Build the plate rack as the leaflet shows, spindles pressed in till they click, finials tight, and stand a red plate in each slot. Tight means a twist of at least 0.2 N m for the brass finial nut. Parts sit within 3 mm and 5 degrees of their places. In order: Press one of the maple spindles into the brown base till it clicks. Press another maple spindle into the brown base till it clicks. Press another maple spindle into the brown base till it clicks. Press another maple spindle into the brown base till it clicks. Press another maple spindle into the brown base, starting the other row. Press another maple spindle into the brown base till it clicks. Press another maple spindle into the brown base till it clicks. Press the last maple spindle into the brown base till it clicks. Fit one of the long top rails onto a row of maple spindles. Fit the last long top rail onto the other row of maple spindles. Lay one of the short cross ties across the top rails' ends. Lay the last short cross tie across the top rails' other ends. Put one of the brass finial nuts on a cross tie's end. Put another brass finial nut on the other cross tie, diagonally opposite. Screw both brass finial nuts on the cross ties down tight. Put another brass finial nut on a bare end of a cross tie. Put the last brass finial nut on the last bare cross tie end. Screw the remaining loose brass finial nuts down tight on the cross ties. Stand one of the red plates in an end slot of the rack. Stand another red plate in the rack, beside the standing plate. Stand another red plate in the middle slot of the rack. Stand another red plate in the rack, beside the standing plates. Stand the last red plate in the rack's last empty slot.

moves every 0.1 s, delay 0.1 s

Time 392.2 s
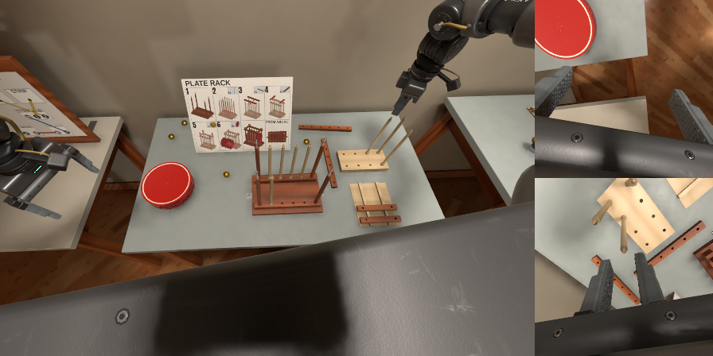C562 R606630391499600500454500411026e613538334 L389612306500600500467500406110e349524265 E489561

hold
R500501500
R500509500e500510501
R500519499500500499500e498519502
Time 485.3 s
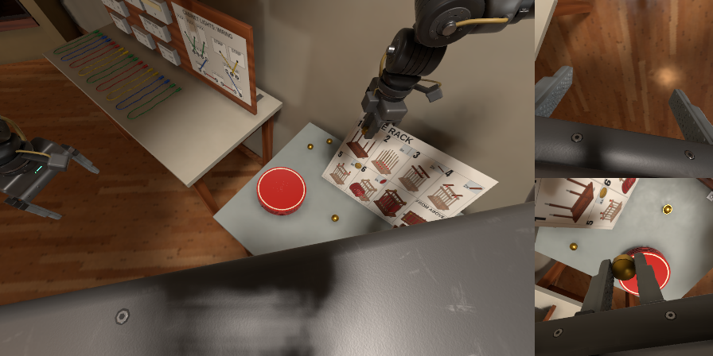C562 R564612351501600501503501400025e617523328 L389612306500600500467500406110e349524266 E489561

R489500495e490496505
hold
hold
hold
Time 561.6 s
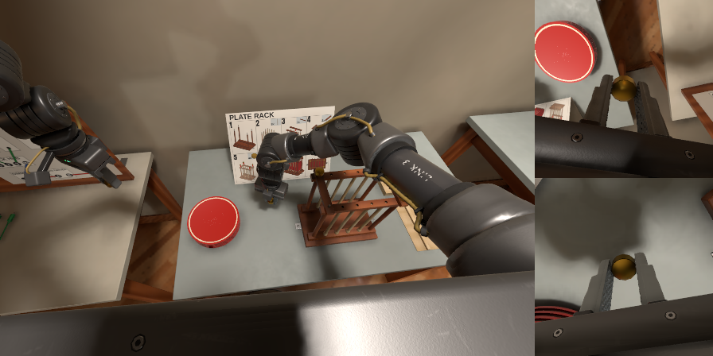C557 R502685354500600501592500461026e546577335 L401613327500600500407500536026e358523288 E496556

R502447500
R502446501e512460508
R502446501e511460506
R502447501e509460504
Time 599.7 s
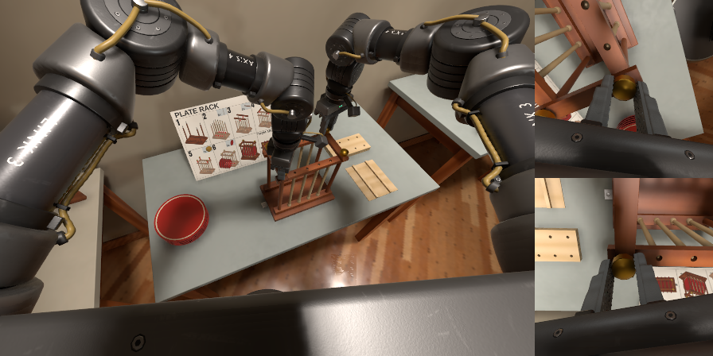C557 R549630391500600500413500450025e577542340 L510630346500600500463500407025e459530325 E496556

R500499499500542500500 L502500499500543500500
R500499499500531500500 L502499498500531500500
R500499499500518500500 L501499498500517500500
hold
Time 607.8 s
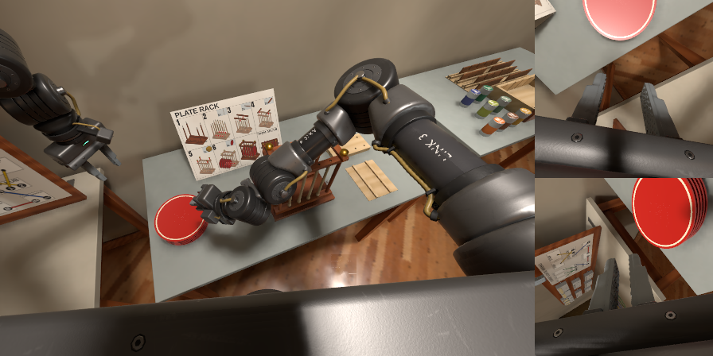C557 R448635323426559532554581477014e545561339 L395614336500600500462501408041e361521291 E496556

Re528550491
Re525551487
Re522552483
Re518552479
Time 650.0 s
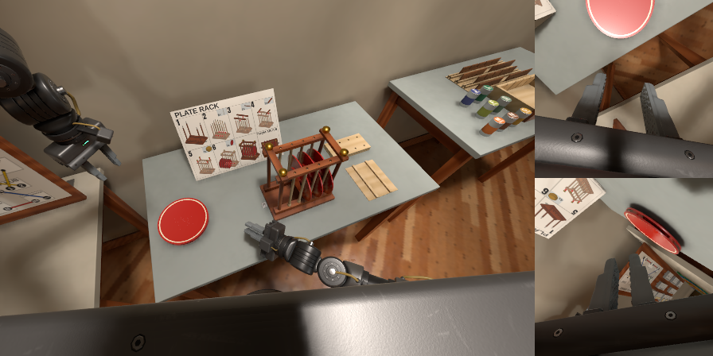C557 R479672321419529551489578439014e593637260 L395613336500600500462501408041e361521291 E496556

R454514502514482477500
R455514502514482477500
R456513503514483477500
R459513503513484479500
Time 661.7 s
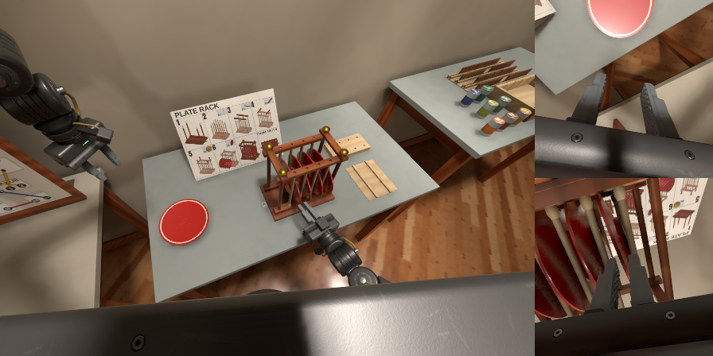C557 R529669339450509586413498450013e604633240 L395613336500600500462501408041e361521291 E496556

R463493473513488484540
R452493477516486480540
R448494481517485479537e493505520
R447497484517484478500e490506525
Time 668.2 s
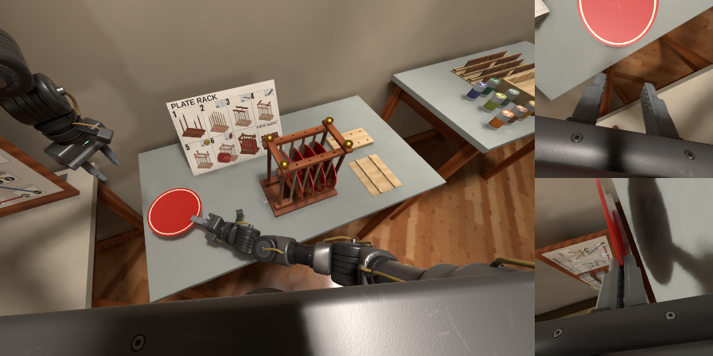C557 R434674329410519539518598492004e552635283 L396614336500600500462501408041e361521291 E496556

R540468484489507513500
R546477481485509518500
R550485479482511520500
R551488479481512521500e540507455
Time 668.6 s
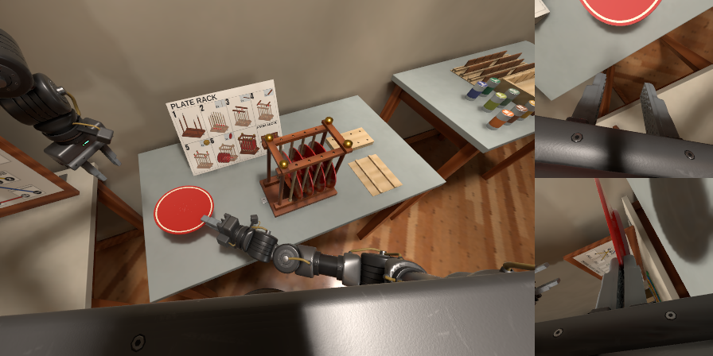C557 R449662323412512545502597477004e569638275 L395614336500600500462500408041e361521291 E496556

R551490479480512520500
R552491479480512521500
R553490480480512521500
R553491479480512521500
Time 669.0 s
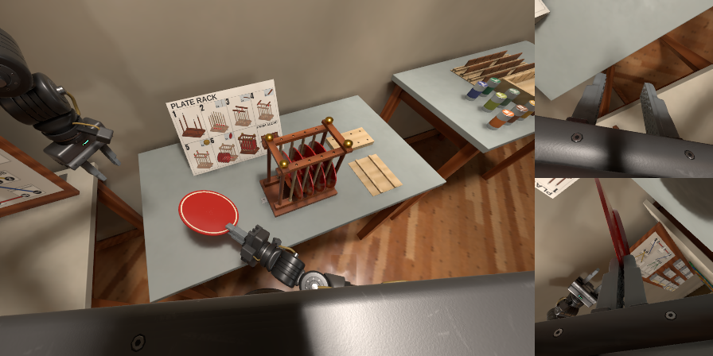C557 R470657315418504558470583453004e585640256 L395613336500600500462500408041e361521291 E496556

R552491479481512521500
R552492479481512521500
R554492481481512520500
R554493483481512519500e530481465
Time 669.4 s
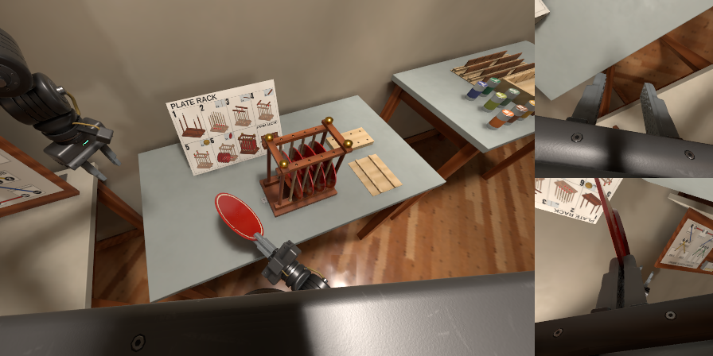C557 R492654306429501571441555440004e598636237 L395613336500600500462500408041e361521291 E496556

R556495488482511519500
R557496493484511518500
R557497499485510516500
R554498504487509514500
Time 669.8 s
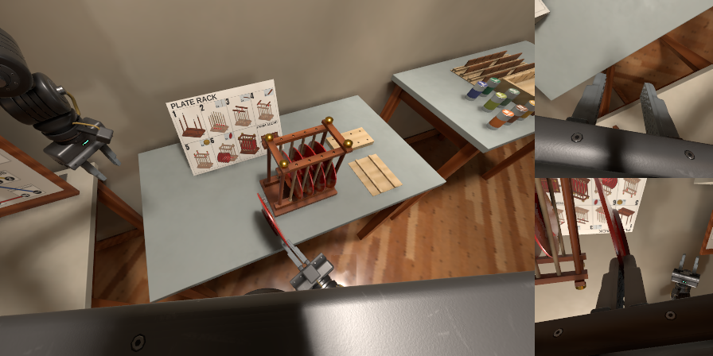C557 R514651301441505580422521441004e611627224 L395613336500600500462501408041e361521291 E496556

R543499506491506511500
R529500505495504508500
R514500503498502504500
hold
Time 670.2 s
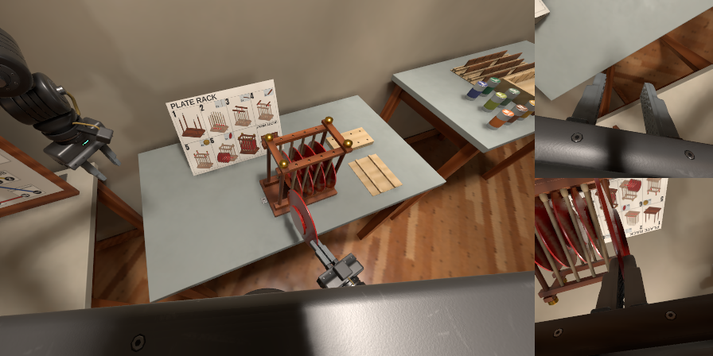C557 R532651303447509585415500447004e621619222 L395613336500600500462500408041e361521291 E496556

hold
hold
hold
R497499509502500501500
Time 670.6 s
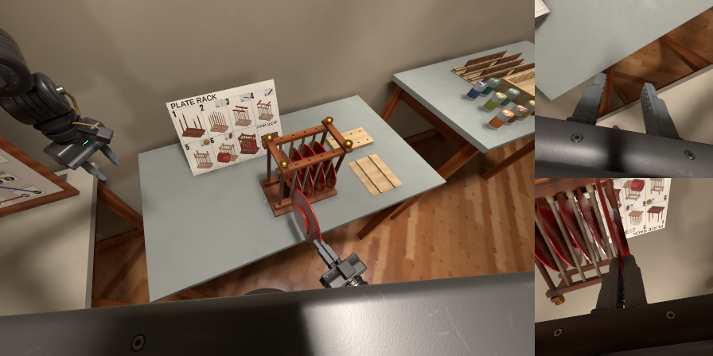C557 R533651303448510585415498448004e622619222 L395613336500600500462501408041e361521291 E496556

R493498520
R489497531502500501500
R486497537502500501500
R485497539
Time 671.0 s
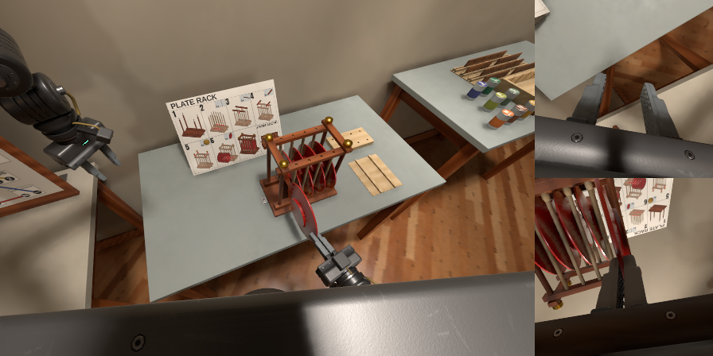C557 R530651310448509585415499448004e619622226 L395613336500600500462501408041e361521291 E496556

R485498538e485515529
R485498537
R485499537
R486499535
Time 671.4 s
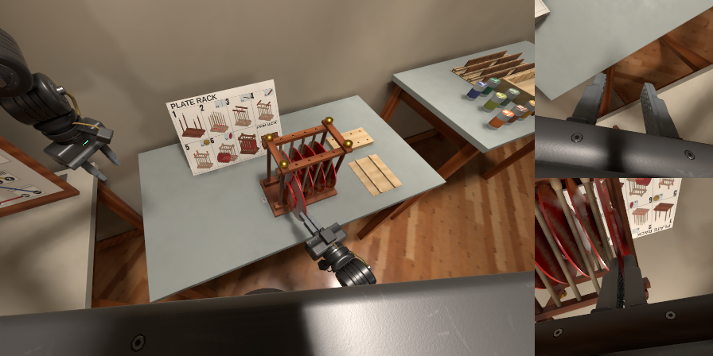C557 R524651326448508585415499448004e613628237 L395613336500600500462501408041e361521291 E496556

R487500532
R490503525
R492506519
R494507514
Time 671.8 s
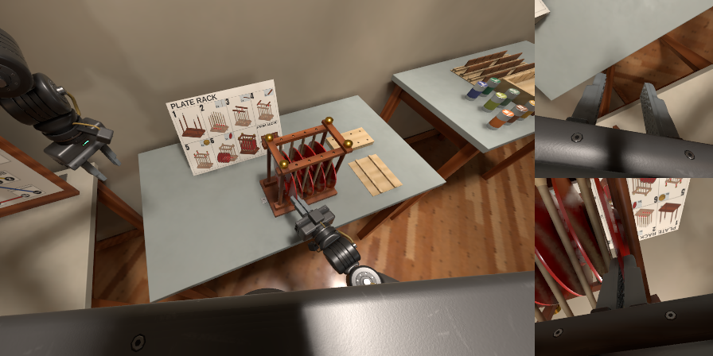C557 R519651339448508585415499448004e607633247 L395614336500600500462500408041e361521291 E496556

R494507512
R496507507
R498505502
hold
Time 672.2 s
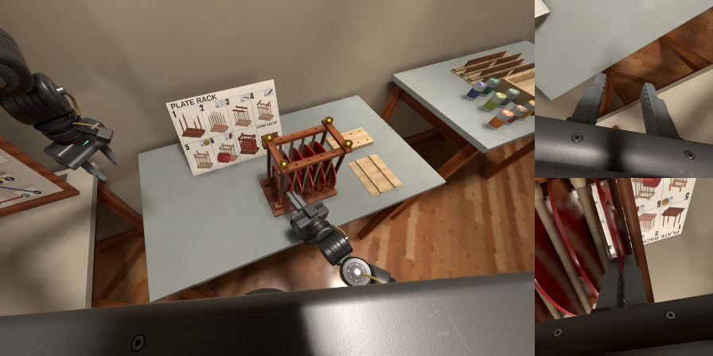C557 R516655344448508585415499448004e603634250 L395614336500600500462500408041e361521291 E496556

R500502500
hold
hold
R500501501499500499510
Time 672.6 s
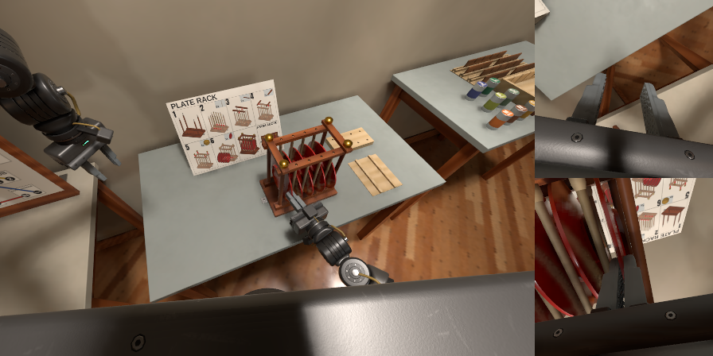C557 R516655345448506585415499448004e602635250 L395613336500600501462501408041e361521291 E496556

hold
hold
R500500500499500500500
R502500494
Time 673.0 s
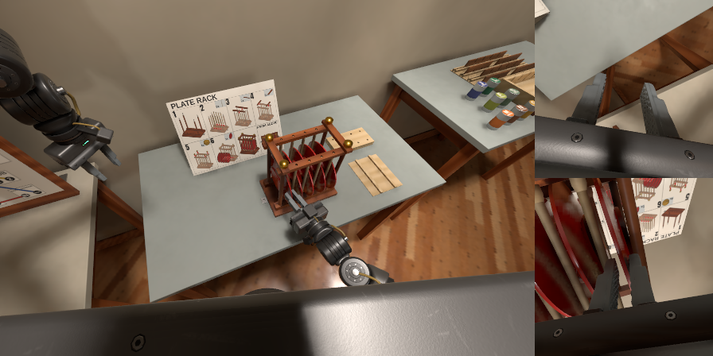C557 R516655345448507585415499448014e602635250 L395614336500600500462500408041e361521291 E496556

R506500485
R507500473500500500536
R505498462
R497494457e506496472
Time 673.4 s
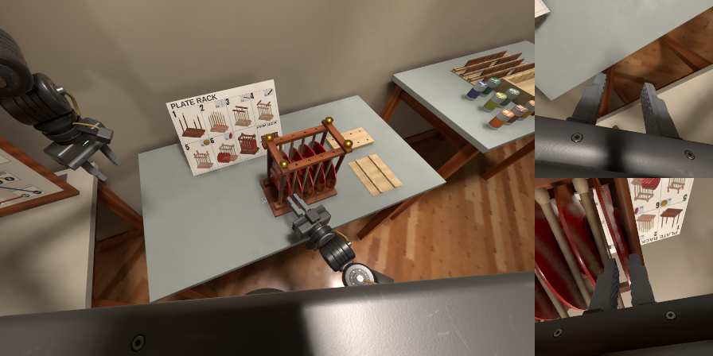C557 R518655339448508585415499448014e605634246 L395614336500600500462500408041e361521291 E496556

R485490457
R478489463
R481491473
R489494485
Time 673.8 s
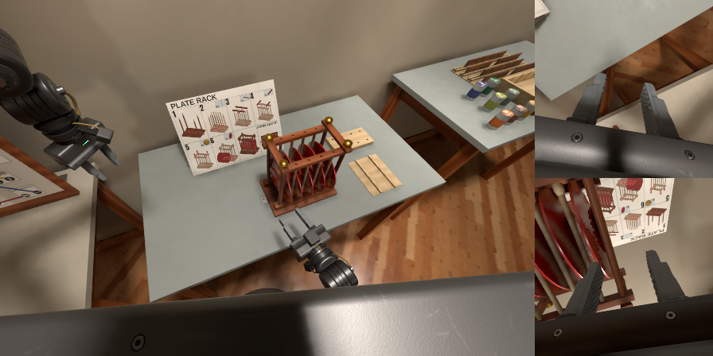C557 R514652322448508585415499448050e604633235 L395613336500600500462501408041e361521291 E496556

R496497494
hold
hold
hold
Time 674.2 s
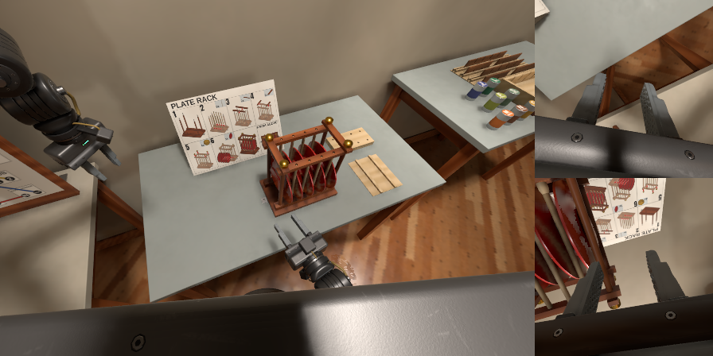C557 R511651318448508585415499448050e602634231 L395613336500600500462501408041e361521291 E496556

hold
hold
R500500500
hold
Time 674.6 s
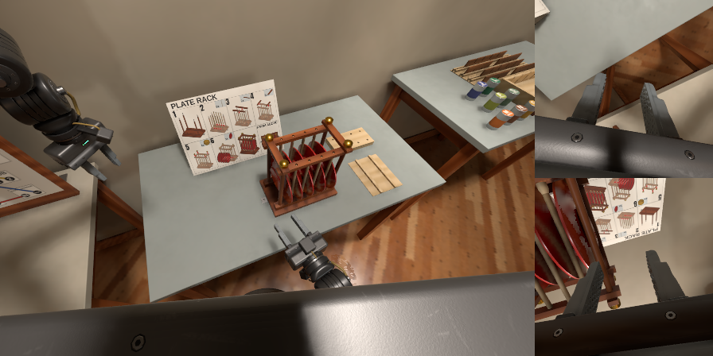C557 R511651318448508585415499448050e602634231 L395613336500600500462501408041e361521291 E496556

hold
hold
hold
hold
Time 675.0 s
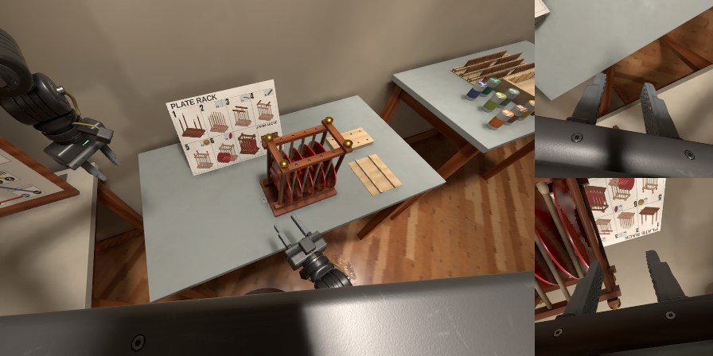C557 R511651318448508585415499448050e602634231 L395613336500600500462501408041e361521291 E496556

hold
hold
hold
hold
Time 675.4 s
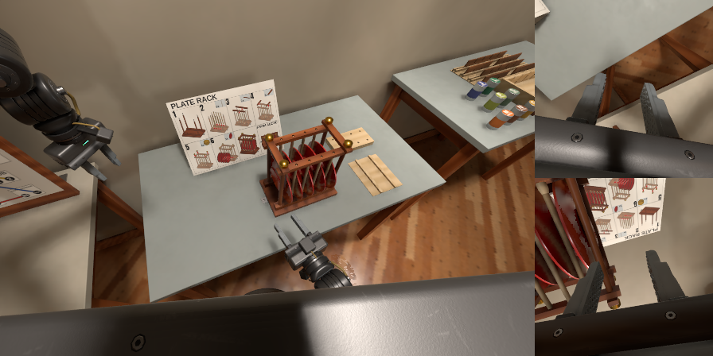C557 R511651318448508585415499448050e602634231 L395613336500600500462501408041e361521291 E496556

done
